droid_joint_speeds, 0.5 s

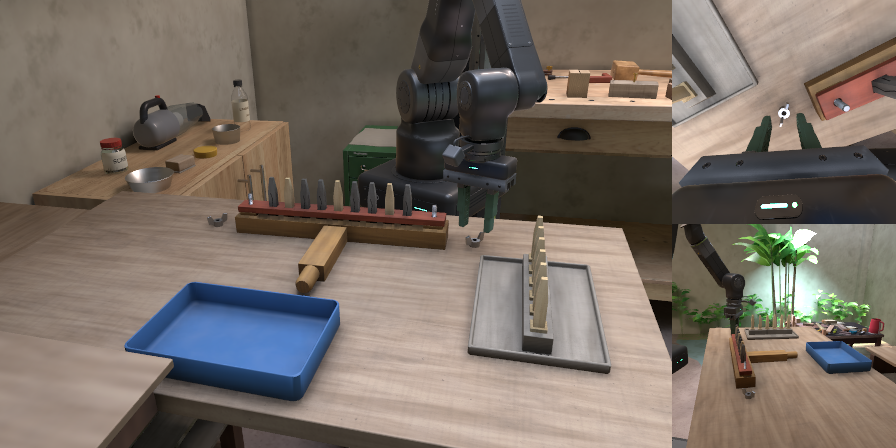R joints -56 32 110 0 38 -127, 320 268 46, 0 0 -100, 6 -100 0, 36. Torso joints 463. Base. Camera 1161 692 469, -68 -61 -41, -65 76 -4

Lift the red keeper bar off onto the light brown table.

[0.41, -0.44, -0.06, 0.00, 0.50, 0.35, 0.49, 0.000, 0.000, 0.000, 0.000]
